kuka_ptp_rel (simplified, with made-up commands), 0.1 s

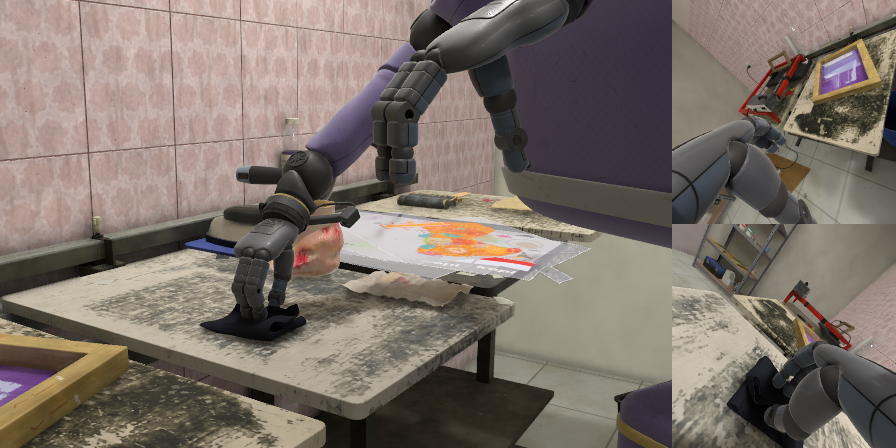R joints -7 57 -29 79 131 -21 -91, 348 -423 27, 17 11 -98, 82 54 20, 23, tips 17 18 106, 26 57 108, 7 57 108. L joints 43 10 -75 119 8 -111 78, 349 -10 251, 0 0 -100, -100 0 0, 83, tips 17 11 104, 26 -92 107, 7 -92 107. Torso joints 484. Camera 640 399 299, -43 -89 -19, -90 43 0

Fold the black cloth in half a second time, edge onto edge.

R: PTP_REL {A1 0.95, A2 1.04, A3 -1.80, A4 0.58, A5 -0.86, A6 0.84, A7 2.01}
R: GRIP(56.2)
